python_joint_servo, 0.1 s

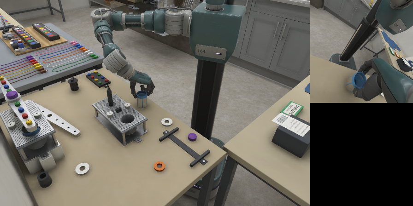R joints 88 76 -100 121 121 -85 -99, 306 -228 865, -1 0 -100, -76 65 1, 43, tips 15 16 125, 23 74 125, 6 74 125, -10 40 62, -21 40 56. Torso joints 623. Base. Camera 1062 175 1458, -73 -33 -60, -40 91 -1
arm.servo_j([1.541, 1.334, -1.748, 2.108, 2.112, -1.482, -1.731])
arm.gripper.move(0.043)
arm.move_thumb(0.015, 0.016, 0.125)
arm.move_index(0.023, 0.074, 0.125)
arm.move_middle(0.006, 0.074, 0.125)
arm.move_ring(-0.010, 0.040, 0.062)
arm.move_little(-0.021, 0.040, 0.056)
torso.move(0.623)
base.move(0.000, 0.000, 0.000)

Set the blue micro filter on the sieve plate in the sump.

arm.servo_j([1.542, 1.336, -1.747, 2.110, 2.113, -1.484, -1.730])
arm.gripper.move(0.029)
arm.move_thumb(0.016, 0.025, 0.123)
arm.move_index(0.023, 0.070, 0.125)
arm.move_middle(0.006, 0.068, 0.124)
arm.move_ring(-0.010, 0.040, 0.060)
arm.move_little(-0.021, 0.040, 0.054)
